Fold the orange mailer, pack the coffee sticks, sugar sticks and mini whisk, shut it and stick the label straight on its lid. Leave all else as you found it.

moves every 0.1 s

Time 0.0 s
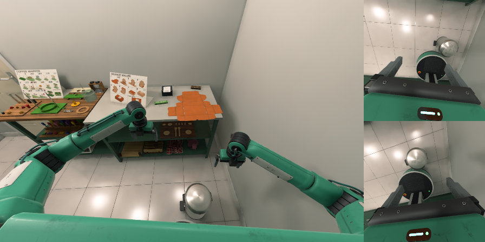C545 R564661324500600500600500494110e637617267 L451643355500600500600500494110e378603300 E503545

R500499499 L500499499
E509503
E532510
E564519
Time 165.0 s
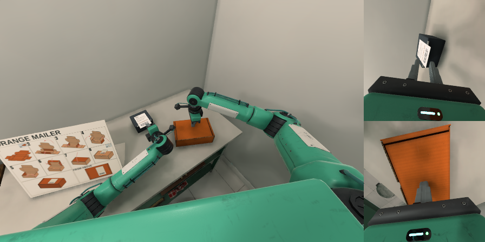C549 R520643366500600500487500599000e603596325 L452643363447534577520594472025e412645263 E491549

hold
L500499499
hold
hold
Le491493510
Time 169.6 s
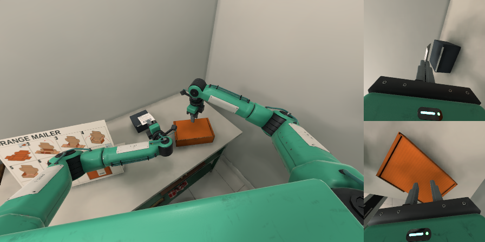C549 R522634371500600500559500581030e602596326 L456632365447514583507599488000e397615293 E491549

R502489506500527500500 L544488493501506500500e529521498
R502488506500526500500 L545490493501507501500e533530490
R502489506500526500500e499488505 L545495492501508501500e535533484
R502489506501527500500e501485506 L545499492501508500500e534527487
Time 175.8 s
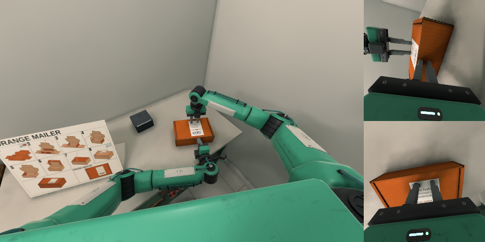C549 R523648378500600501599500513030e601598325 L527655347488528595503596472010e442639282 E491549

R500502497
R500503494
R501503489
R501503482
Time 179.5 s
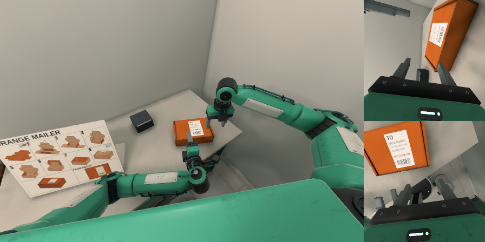C549 R545620346500600501599500513070e629584312 L511632333488527595503596473070e428640279 E491549

hold
hold
hold
hold
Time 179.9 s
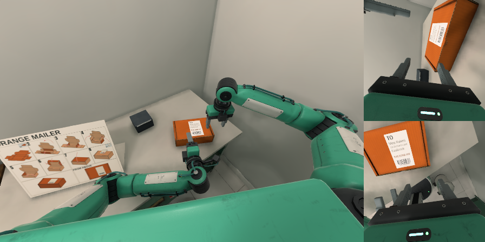C549 R545620346500600501599500513070e629584312 L511632333488527595503596473070e428640279 E491549

done
